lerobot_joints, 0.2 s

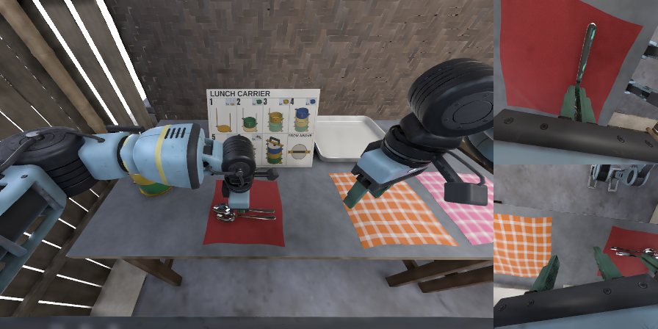R joints 128 59 -85 128 103 -98 51, 389 -244 1014, 1 0 -100, -34 94 0, 61. L joints 114 17 -97 101 -95 83 -5, 450 18 860, 1 0 -100, -100 1 -1, 6. Torso joints 400. Base. Head 0 46. Camera 197 0 1306, 70 0 -72, 0 -100 0
{"right_j1.pos": 128.4, "right_j2.pos": 58.5, "right_j3.pos": -84.8, "right_j4.pos": 127.9, "right_j5.pos": 103.4, "right_j6.pos": -97.8, "right_j7.pos": 50.5, "right_grip.pos": 55, "left_j1.pos": 114.1, "left_j2.pos": 16.6, "left_j3.pos": -97.1, "left_j4.pos": 101.0, "left_j5.pos": -94.8, "left_j6.pos": 82.6, "left_j7.pos": -5.5, "left_grip.pos": 5, "t1.pos": 399.9, "forward.pos": 0.0, "left.pos": 0.0, "turn_left.pos": 0.0, "pan.pos": 0.1, "tilt.pos": 45.8}

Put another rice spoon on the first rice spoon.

{"right_j1.pos": 128.4, "right_j2.pos": 58.5, "right_j3.pos": -84.8, "right_j4.pos": 127.9, "right_j5.pos": 103.4, "right_j6.pos": -97.8, "right_j7.pos": 50.5, "right_grip.pos": 55, "left_j1.pos": 112.5, "left_j2.pos": 15.2, "left_j3.pos": -98.0, "left_j4.pos": 100.0, "left_j5.pos": -96.5, "left_j6.pos": 81.6, "left_j7.pos": -3.5, "left_grip.pos": 0, "t1.pos": 399.9, "forward.pos": 0.3, "left.pos": 0.2, "turn_left.pos": 0.0, "pan.pos": 0.0, "tilt.pos": 45.8}
